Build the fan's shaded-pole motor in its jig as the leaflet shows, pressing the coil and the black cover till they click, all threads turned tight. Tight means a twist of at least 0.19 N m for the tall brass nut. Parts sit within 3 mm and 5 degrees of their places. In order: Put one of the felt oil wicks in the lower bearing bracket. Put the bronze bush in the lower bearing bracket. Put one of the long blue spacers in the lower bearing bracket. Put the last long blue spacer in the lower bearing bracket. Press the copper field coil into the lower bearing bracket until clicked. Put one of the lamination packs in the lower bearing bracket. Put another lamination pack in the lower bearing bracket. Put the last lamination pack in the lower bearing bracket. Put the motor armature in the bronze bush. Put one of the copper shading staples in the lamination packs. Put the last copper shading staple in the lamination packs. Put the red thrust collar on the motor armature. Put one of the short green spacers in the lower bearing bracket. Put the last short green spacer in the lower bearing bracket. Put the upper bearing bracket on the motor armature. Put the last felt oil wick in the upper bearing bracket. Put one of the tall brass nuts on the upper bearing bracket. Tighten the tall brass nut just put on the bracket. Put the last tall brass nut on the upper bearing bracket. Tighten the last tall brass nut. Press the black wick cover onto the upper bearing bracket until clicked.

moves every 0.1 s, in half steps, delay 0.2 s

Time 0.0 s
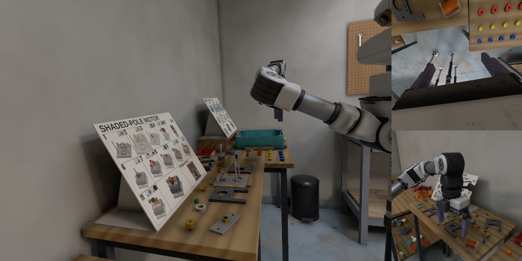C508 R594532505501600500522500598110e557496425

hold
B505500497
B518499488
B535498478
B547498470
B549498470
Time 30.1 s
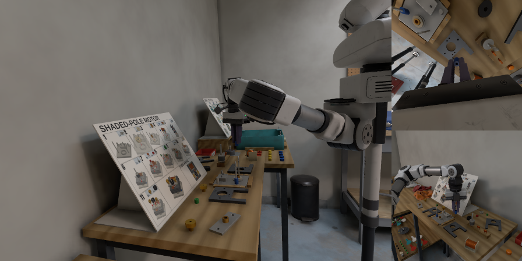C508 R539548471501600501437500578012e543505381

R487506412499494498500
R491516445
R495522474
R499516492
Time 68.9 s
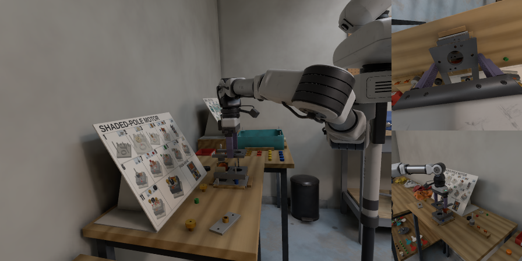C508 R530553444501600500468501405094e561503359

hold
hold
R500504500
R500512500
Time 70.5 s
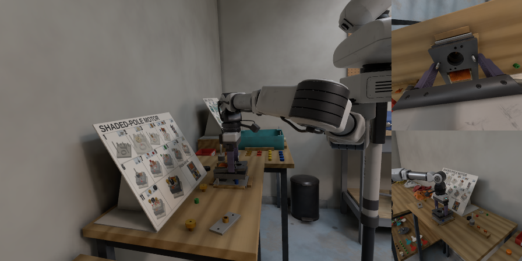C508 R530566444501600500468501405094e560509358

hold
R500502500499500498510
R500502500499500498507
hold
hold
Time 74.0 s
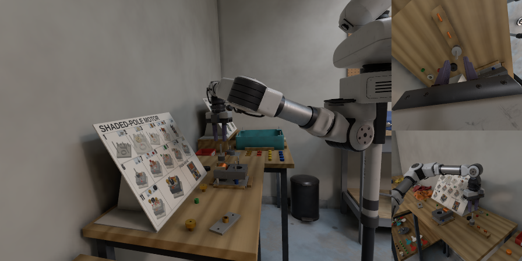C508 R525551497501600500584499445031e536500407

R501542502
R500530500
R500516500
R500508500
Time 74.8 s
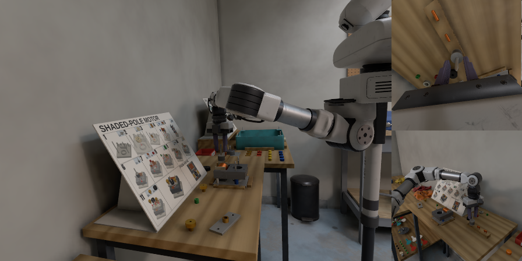C508 R525561497500600500584500446031e534504407

R500500500
hold
hold
hold
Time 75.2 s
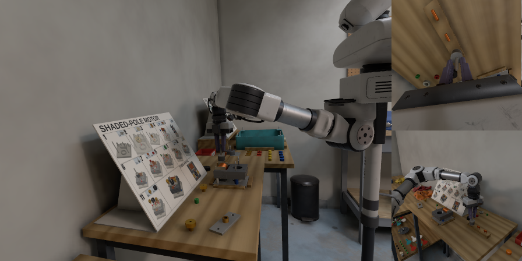C508 R525561497500600500584500446008e534504407

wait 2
R500486500
R500468500
R503450497
R504438489500498500500
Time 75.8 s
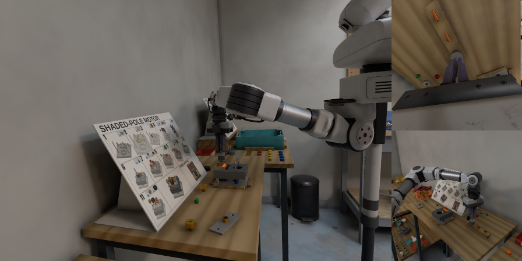C508 R525559497500600500584500446007e535503407

R505426467500492500500
R506420440500488500500e525470447
R506432405500484500500
R504452380500482500500
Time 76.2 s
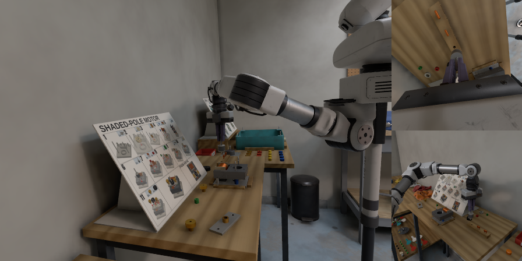C508 R526545491500600500586500450007e539497402

R506478364499480498500
R509494363499480498500
R514508367499480498500e561522386
R519516376497484499500
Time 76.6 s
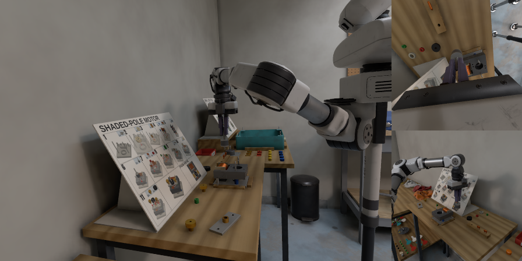C508 R527539463500600501593500463007e549495379

R526524399497490499500
R529528426500494500500
R523530459
R513526479
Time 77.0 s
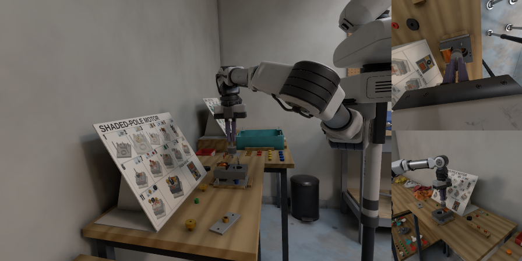C508 R532543446500600500595500469007e560500361

R506516493
R502506499
hold
hold
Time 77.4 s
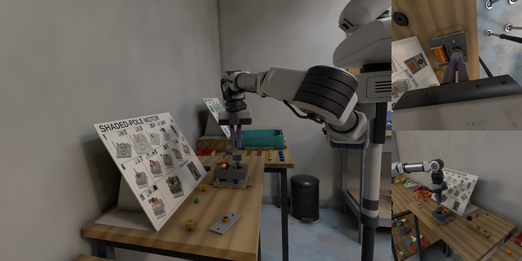C508 R534547443500600501595500470007e563502358

hold
R499506498
R499514498
R500518500
R500516500
R500518500
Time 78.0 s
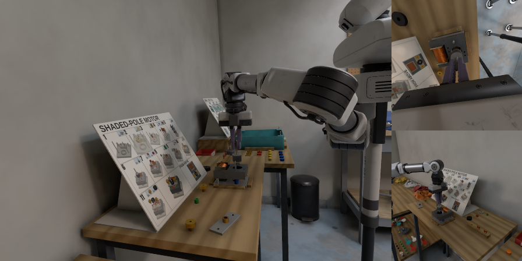C508 R534548443500600500595500470007e562503358

R500522500
R500520500
R500518500
R501516502
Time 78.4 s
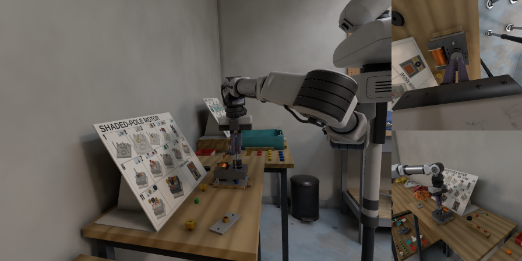C508 R534553443500600500595500470007e562505358

R501518502
R500518500e494514501
R499518498
R502516499
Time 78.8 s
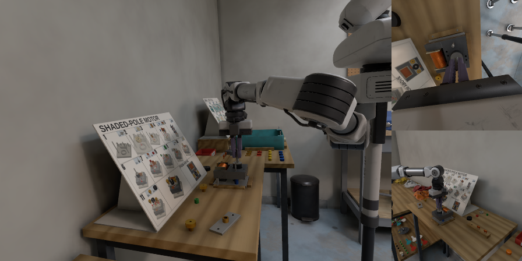C508 R534557443500600500595500470007e561507357

R502514499
R502508499
hold
hold
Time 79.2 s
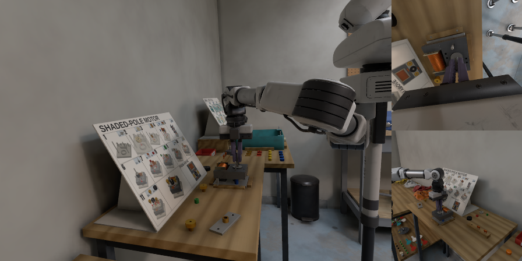C508 R534560443500600501595500470007e561509357

R500500500500500500510
R500500500500500500507
hold
hold
hold
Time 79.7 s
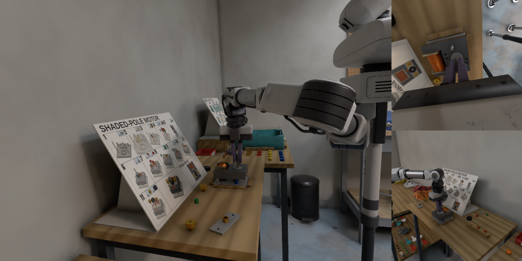C508 R534560443500600501595500470017e561508357

hold
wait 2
R500482500
R500462500
R501450502
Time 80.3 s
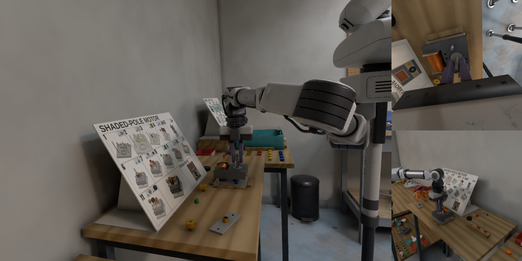C508 R534558443500600501595500470014e561508357

R501452508500500500517
R497462534
R496476565
R493490599499502498500e438474582
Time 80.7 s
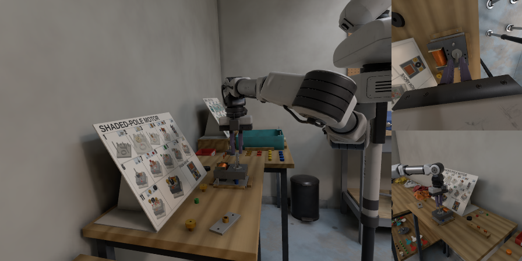C508 R534549445500600501595500470014e561503360

R493500619e429478601
R492508630500502500500e430482614
R493514632501502502500e438486617
R493518632e445492623
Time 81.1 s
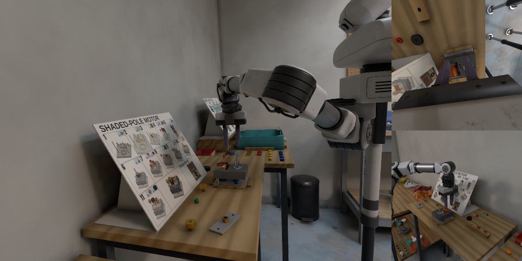C508 R532549467501600500595499469031e548498379

R492522630e453500621
R490530627503502501500
R491538620
R492544600
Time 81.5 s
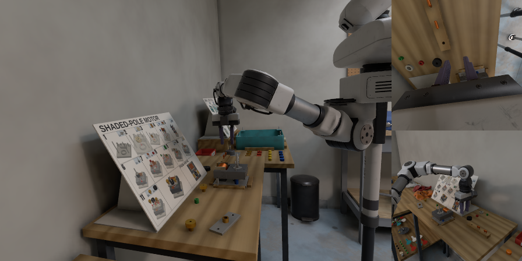C508 R531554496501600500594499467031e538498403

R494548577500500500500
R496544545
R498536521
R498520505
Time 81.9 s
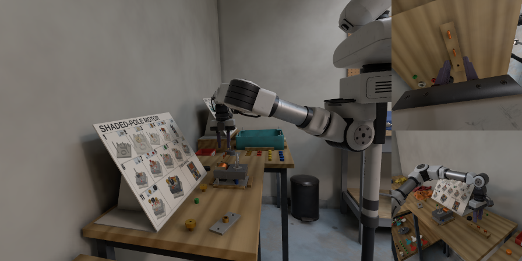C508 R530562509501600499594499467031e534501419

hold
hold
hold
R500514500
R500528500
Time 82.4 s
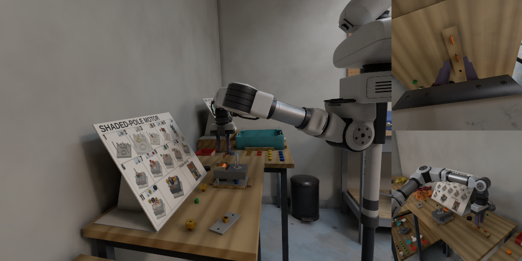C508 R530565510501600500594499467031e534503419

R500534500
R500526500
R500516500
R500508500
